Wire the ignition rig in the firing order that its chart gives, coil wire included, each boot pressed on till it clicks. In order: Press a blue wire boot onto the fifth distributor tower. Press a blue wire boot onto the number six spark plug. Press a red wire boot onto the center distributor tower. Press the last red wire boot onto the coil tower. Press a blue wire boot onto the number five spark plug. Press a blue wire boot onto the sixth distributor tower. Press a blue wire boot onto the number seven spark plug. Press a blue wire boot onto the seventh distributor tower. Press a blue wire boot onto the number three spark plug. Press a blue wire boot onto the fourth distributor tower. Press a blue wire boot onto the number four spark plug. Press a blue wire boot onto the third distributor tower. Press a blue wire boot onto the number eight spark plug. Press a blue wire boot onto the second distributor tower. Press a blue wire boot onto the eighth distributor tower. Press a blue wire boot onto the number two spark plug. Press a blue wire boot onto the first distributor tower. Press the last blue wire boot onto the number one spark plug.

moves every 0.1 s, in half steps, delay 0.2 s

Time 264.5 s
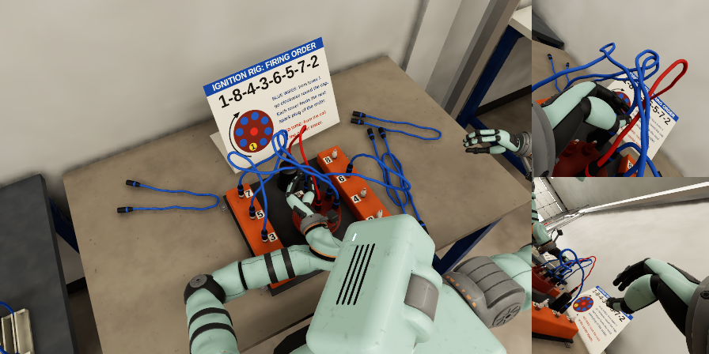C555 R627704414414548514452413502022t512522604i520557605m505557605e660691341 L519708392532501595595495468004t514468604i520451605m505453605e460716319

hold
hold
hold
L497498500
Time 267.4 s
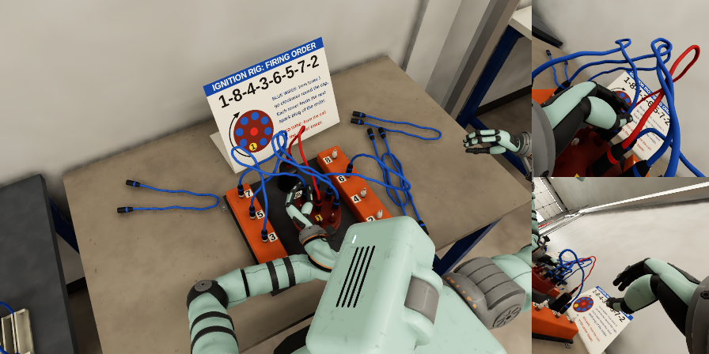C555 R626704413414548514452413502022t512522604i520557605m505557605e660691341 L519720392532492595595502468003t517467604i521449606m505454604e461719317

Lm500506497
Li497514495
hold
L503508497
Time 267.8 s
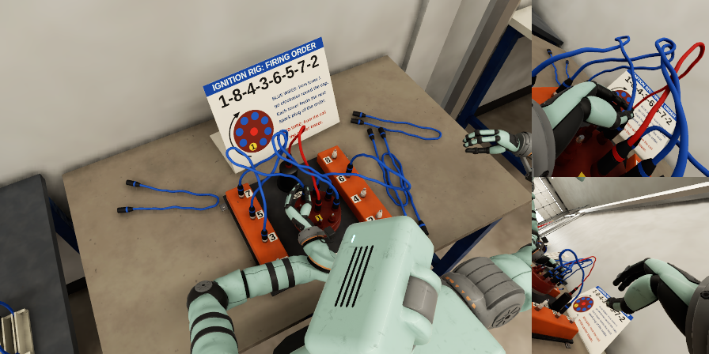C555 R626704413414548514451413502022t512522604i520557605m505557605e659691341 L519721392532492595595502468000t522464603i521448607m505455604e462719317

hold
Lt493489495i498513496
L502502499t492497498i499507497m500500498
L500498497t491509501i500498499m500492500
L500500497t491514502i500494499m500489501
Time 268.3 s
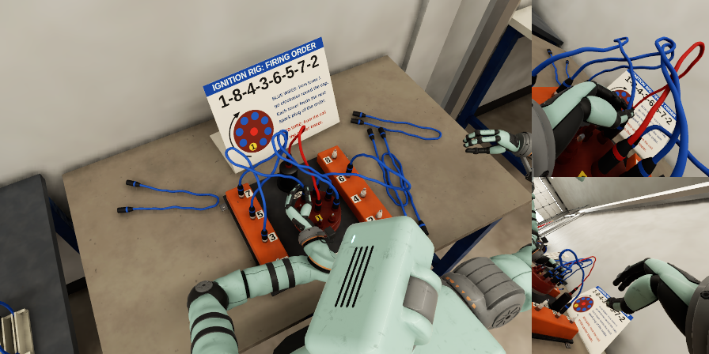C555 R626704413414548514452413502022t512522604i520557605m505557605e660691341 L519721392532492595595502468001t522464603i520449606m505454604e462719317

Lt490515501i500494499m500490501
Lt494511501
Lt498504500i500498500m500498500
hold
